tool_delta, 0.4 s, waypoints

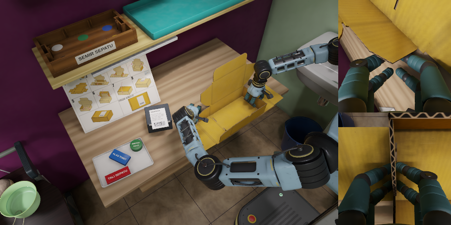R 375 1009 859, 0 100 0, -82 0 -57, 0, tips 17 -6 130, 19 7 130, -19 6 130, -19 -7 130. L 76 995 788, 30 72 63, -30 70 -65, 3, tips 18 9 131, 19 -10 131, -19 -9 131, -19 10 131. Base. Camera 1786, -4 78 63, 100 5 0

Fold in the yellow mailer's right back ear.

R500499509500500500500t502512493i500478488m500480489r500521489 L499499503500500500499t500501501i500500500m500499501r500500501 B500500500
